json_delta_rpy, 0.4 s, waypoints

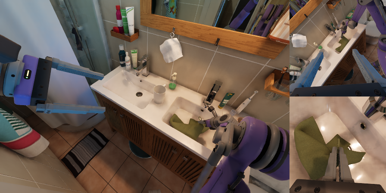R 394 -458 843, 53 5 -84, 9 -100 0, 5. L 259 63 1363, 21 -78 -59, -95 -1 -33, 80. Camera 36 -13 1580, 66 -11 -75, -17 -99 0

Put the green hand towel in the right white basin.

{"right": {"position": {"x": -8.7, "y": -9.5, "z": -53.8}, "rotation": {"roll": -0.1, "pitch": 2.4, "yaw": 0.0}, "grip": 0.00}, "left": {"position": {"x": 0.1, "y": 0.1, "z": -0.1}}}
